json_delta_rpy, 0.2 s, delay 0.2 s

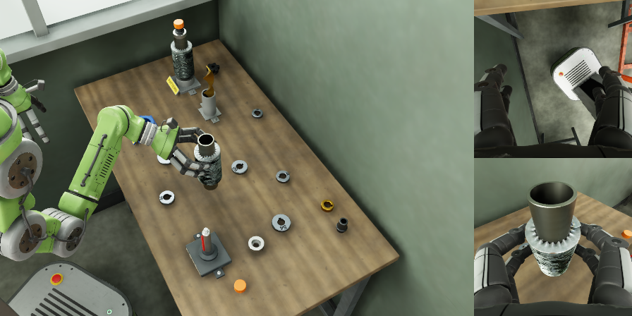R 481 -376 945, 32 -86 -40, -93 -36 1, 59, tips 19 -37 146, 18 38 146, -18 38 146, -18 -38 146. L 362 140 899, 8 -21 -98, -64 -76 11, 126, tips 18 74 147, 18 -74 147, -18 -74 147, -18 74 147. Camera -156 -838 1934, 54 31 -79, 50 -87 0

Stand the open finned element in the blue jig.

{"right": {"position": {"x": 11.3, "y": 34.1, "z": 3.1}, "rotation": {"roll": 0.4, "pitch": 0.2, "yaw": 8.0}, "grip": 0.36}, "left": {"position": {"x": 0.1, "y": 0.3, "z": -0.1}}}
